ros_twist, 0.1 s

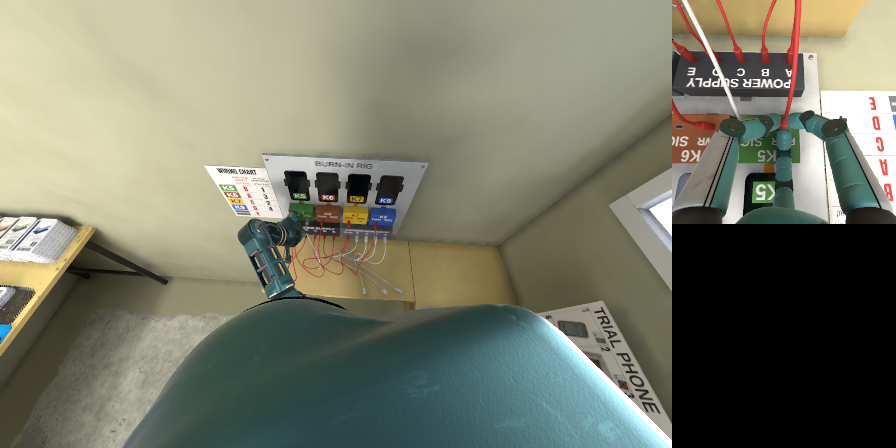R 559 -125 208, 64 -40 -66, 74 56 38, 9, tips 0 -12 152, 11 6 151, -12 7 151. Base. Head -30 57. Camera 90 -34 909, 47 -27 -84, -49 -87 0

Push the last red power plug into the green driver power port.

twist: {linear: {x: -0.004, y: -0.002, z: 0.007}, angular: {x: -0.36, y: -0.45, z: -0.01}}
gripper: {position: 0.000}
thumb: {thumb_x: 0.000, thumb_y: 0.000, thumb_z: 0.000}
index: {index_x: 0.000, index_y: 0.000, index_z: 0.000}
middle: {middle_x: 0.000, middle_y: 0.000, middle_z: 0.000}
cmd_vel: {linear: {x: 0.000, y: 0.000}, angular: {z: 0.00}}
head: {pan: 0.00, tilt: 0.00}
